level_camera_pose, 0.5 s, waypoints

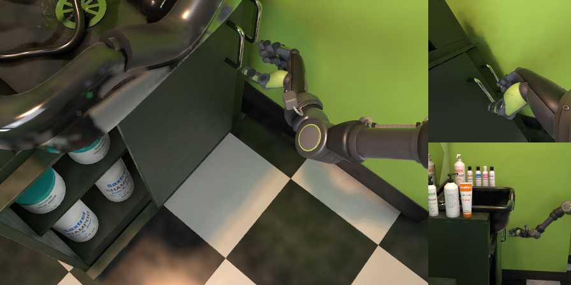R 82 701 464, -79 34 51, 54 0 84, 43, tips 17 19 113, 25 80 114, 6 76 114, -11 77 112, -28 89 95. Camera 1259, 0 92 39, 100 0 0
R521675366421534551554500584043t500500500i500500500m500500500r500500500l500500500

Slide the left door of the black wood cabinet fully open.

R531672346421534550554500584044i500501500m500504500r500504500l500498501
